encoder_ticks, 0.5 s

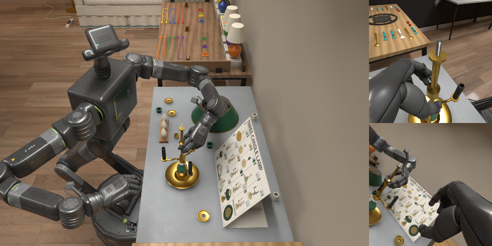R joints 96 113 -90 113 164 -58 -80, 324 -374 340, 36 54 -76, 42 64 65, 28, tips 15 17 124, 15 76 126, 7 44 74, -10 41 66, -21 39 59. L joints 78 25 -73 89 119 -72 -10, 377 -33 235, -60 -11 -79, -17 98 0, 41, tips 15 -19 124, 24 -74 125, 6 -74 125, -10 -41 63, -22 -40 58. Torso joints 258. Base. Camera 681 -864 1197, -24 69 -69, 94 33 0
3138,3334,1024,3335,3913,1389,1140,28,15,17,124,15,76,126,7,44,74,-10,41,66,-21,39,59,2934,2337,1213,3063,3405,1225,1935,41,15,-19,124,24,-74,125,6,-74,125,-10,-41,63,-22,-40,58,258,0,0,2048

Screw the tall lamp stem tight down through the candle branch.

3138,3334,1024,3334,3913,1388,1139,27,15,17,124,15,76,126,7,43,73,-10,41,66,-21,39,59,2927,2397,1207,3155,3347,1328,2066,41,15,-19,124,23,-75,125,6,-74,125,-9,-40,67,-21,-39,60,258,0,0,2048
